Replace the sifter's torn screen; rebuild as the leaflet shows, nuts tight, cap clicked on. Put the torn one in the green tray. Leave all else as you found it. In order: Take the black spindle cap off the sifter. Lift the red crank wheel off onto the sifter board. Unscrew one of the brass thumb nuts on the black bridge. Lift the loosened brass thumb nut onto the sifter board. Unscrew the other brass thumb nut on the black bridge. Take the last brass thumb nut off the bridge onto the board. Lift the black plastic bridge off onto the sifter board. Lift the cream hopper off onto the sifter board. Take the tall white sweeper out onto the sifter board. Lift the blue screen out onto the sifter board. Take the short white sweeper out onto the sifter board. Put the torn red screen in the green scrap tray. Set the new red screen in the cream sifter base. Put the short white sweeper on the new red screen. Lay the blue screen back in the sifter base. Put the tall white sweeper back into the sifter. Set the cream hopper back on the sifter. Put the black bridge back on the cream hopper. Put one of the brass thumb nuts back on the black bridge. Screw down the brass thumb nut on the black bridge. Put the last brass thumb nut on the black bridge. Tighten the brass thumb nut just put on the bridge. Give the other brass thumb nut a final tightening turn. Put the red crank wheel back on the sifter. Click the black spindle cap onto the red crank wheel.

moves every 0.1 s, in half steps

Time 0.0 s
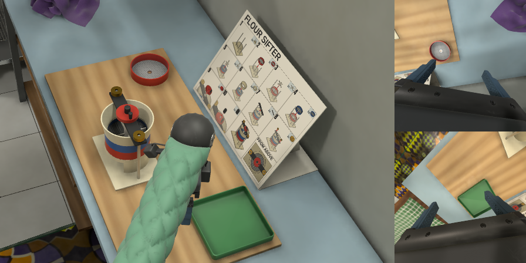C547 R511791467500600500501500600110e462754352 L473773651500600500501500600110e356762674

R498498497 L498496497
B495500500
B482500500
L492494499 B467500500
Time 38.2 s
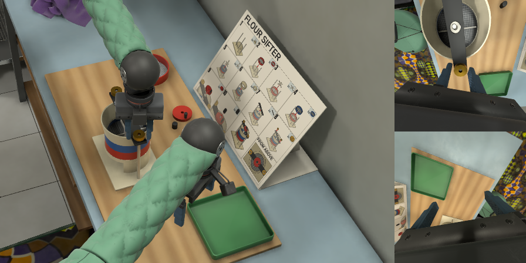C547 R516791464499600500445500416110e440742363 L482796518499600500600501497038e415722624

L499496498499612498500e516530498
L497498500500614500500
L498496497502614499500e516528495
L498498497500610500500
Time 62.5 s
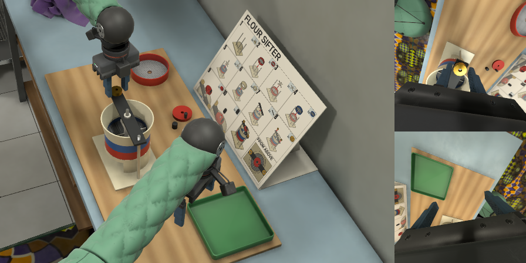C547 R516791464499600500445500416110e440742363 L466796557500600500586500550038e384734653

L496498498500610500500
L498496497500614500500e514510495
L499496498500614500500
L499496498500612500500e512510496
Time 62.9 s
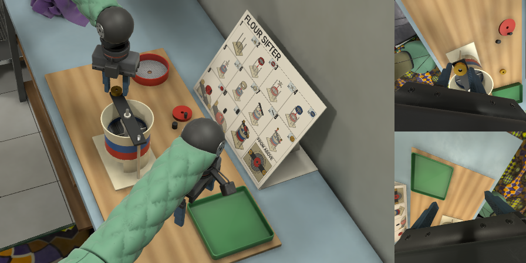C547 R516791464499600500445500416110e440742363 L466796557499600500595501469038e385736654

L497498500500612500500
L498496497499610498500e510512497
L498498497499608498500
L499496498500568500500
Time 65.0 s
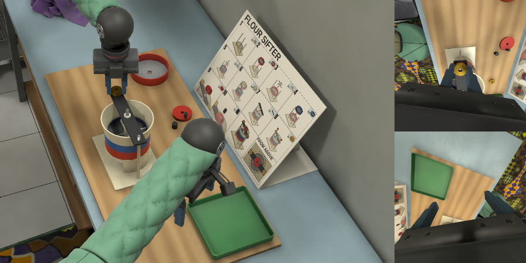C547 R516791464499600500445500416110e440742363 L466796557500600500598500521027e384735654

L497496500500388500500e508488491
L497496500500386500500
L496496498500388500500e508488491
L496496498500388500500
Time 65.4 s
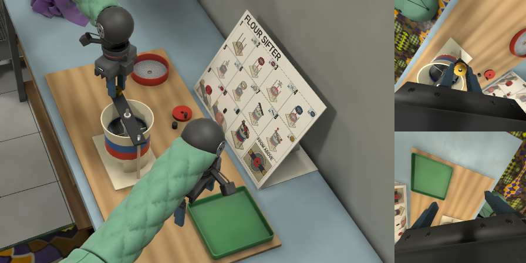C547 R516791464499600500445500416110e440742363 L466796557500600500550500587027e384733653

L496496498500388500500e509482488
L496496498500388500500
L496496498500388500500e508488491
L496496498500388500500
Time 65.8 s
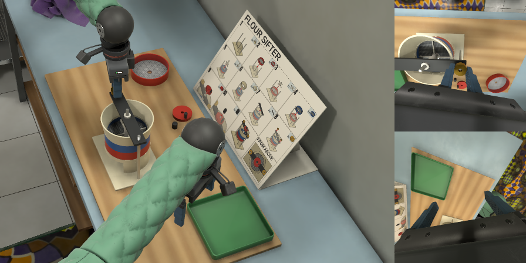C547 R516791464499600500445500416110e440742363 L466796557500600500468500595027e383730653

L496496498500390500500e509484488
L496496498500390500500
L496496498500388500500e509484488
L498496497500390500500
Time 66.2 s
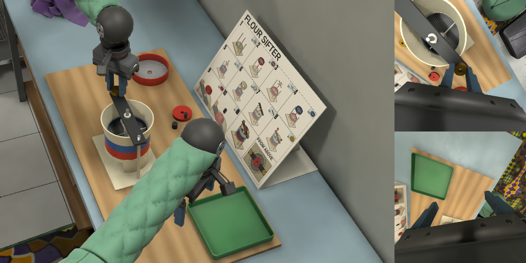C547 R516791464499600500445500416110e440742363 L466796557500600500413500550027e382726652

L498496497500388500500e510482487
L498496497500392500500
L498496497500430500500
L498496497500474500500
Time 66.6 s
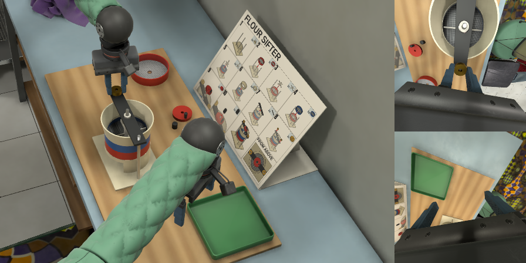C547 R516791464499600500445500416110e440742363 L465795557500600500404500471027e382724651

hold
hold
L498496497500502500511
hold
hold
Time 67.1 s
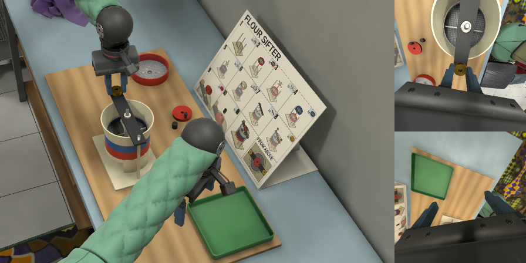C547 R516791464499600500445500416110e440742363 L465795557500600500405500469028e382724651

hold
L499498498500506500500
L497498500500542500500e512502493
L497496500500584500500
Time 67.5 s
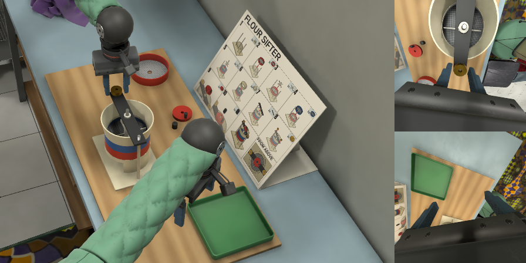C547 R516791464499600500445500416110e440742363 L466796557500600500402500481038e382724651

L498496497500608500500e516516498
L498498497500612500500
L498496497500610500500e515514496
L496496498500612500500
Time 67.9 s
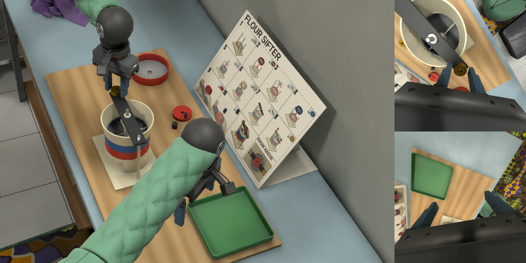C547 R516791464499600500445500416110e440742363 L465796557500600500413500550038e383727652

L499496498500614500500e515516496
L499498498500612500500
L497496500500614500500e515514496
L496496498500614500500
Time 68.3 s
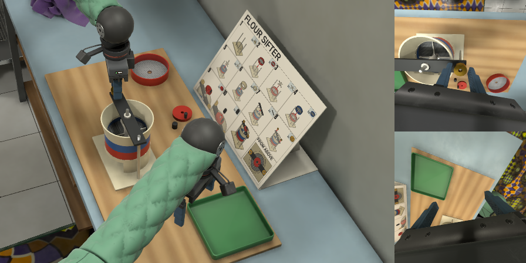C547 R516791464499600500445500416110e440742363 L466795557500600500490500599038e383731653

L498496497500612500500e516514495
L499498498500612500500
L499496498502612499500e515510494
L496498498502612499500
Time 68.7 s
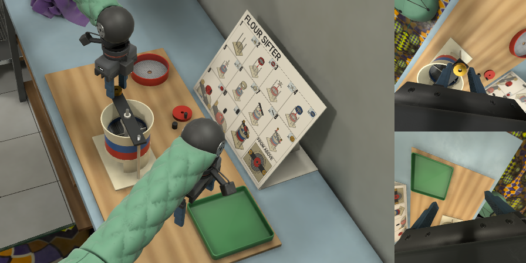C547 R516791464499600500445500416110e440742363 L466796557500600500567500575038e384733653

L498496497500612500500e515510494
L499498498500610500500
L498496497500610500500e512514499
L496496498500610500500
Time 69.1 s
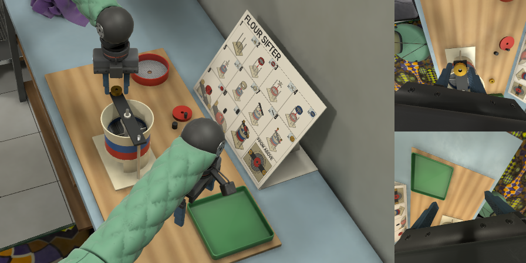C547 R516791464499600500445500416110e440742363 L465795557500600500600500500038e384736654

L499496498500612500500e512510496
L499498498500614500500
L498496497500610500500e514510495
L496496498500604500500
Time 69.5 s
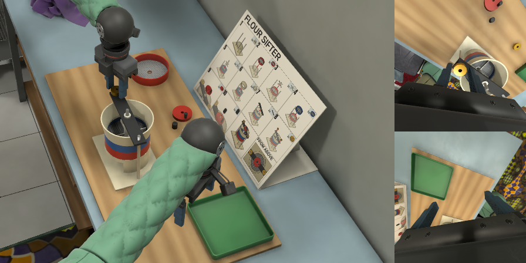C547 R516791464499600500445500416110e440742363 L466796557500600500574500432038e385738654

L497496500499568498500
L497498500500526500500
hold
L498496497500500500462
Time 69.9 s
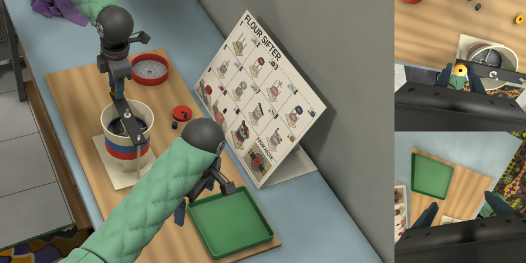C547 R516791464499600500445500416110e440742363 L465795557500600500540500408038e385740654

hold
hold
hold
L499496498502494499500
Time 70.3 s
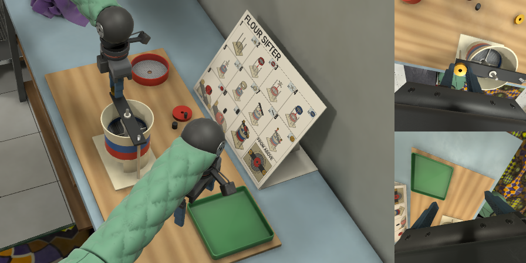C547 R516791464499600500445500416110e440742363 L465795557500600500540500409028e385740654

L499496498502458499500e510492493
L498496497500416500500
L499496498500394500500e508488491
L499496498500390500500
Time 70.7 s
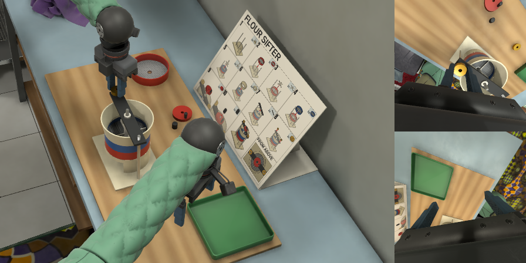C547 R516791464499600500445500416110e440742363 L465795557500600500581500441027e385738654

L499496498500388500500e510488490
L499496498500388500500
L498496497500388500500e508490494
L496496498500390500500
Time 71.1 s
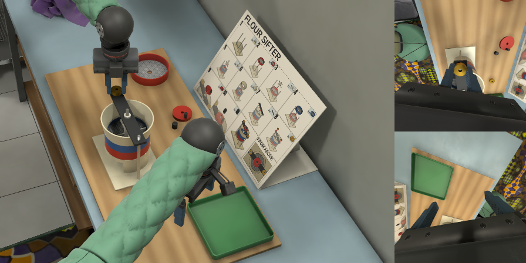C547 R516791464499600500445500416110e440742363 L466795557500600500598500520027e384735654

L496496498500388500500e508488491
L496496498500388500500
L498496497500388500500e510486490
L498496497500390500500
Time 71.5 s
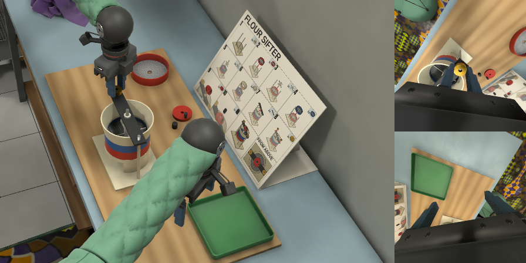C547 R516791464499600500445500416110e440742363 L466795557500600500560500580027e384733653

L498496497500386500500e510488490
L496496498500386500500e509486488
L496496498500390500500
L496496498500390500500e508488491
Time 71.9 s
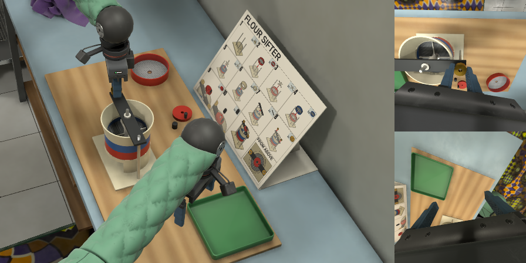C547 R516791464499600500445500416110e440742363 L466795557500600500470500595027e383730653

L498496497500390500500
L498496497500390500500e510482487
L498496497500386500500
L498496497500386500500e507484490
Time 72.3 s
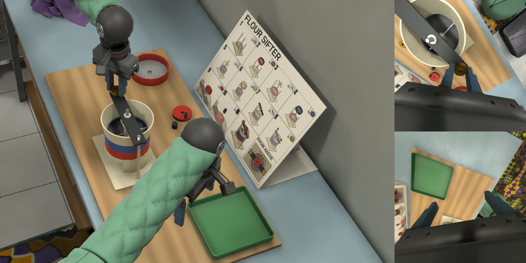C547 R516791464499600500445500416110e440742363 L465795557500600500409500542027e383726652

L499496498500390500500
L499496498500394500500e507482490
L496494498500430500500
L496492498500474500500
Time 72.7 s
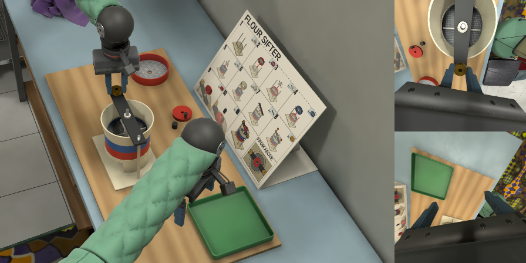C547 R516791464499600500445500416110e440742363 L465795557500600500404500473027e382723651

hold
L499496498500500500500
L499496498
hold
L496494498
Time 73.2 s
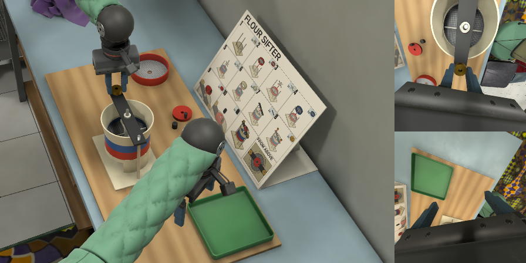C547 R516791464499600500445500416110e440742363 L466795557500600500404500471027e382723651

L496476498499512498500
L492458499499528498500
L471460504500554500500e490502507
L449474508500578500500e479516518
